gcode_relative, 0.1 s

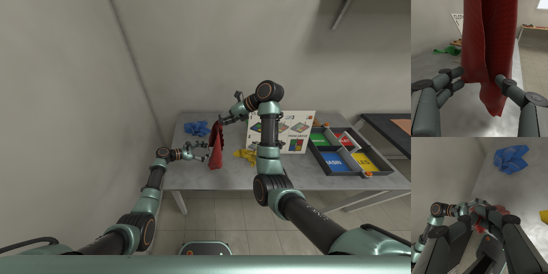R 603 -76 1182, 25 59 -77, 43 -78 -46, 0, tips 0 -9 144, 12 0 146, -12 4 146. L 582 -7 984, 33 -91 -24, -94 -34 0, 50, tips 0 34 146, 12 -33 146, -12 -33 147. Base. Head 0 49. Camera 133 0 1609, 66 0 -75, 0 -100 0

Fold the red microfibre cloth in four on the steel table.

T2 G91 G1 X7.7 Y-2.2 Z0.5 A0.0 B0.0 C0.0 S49.8
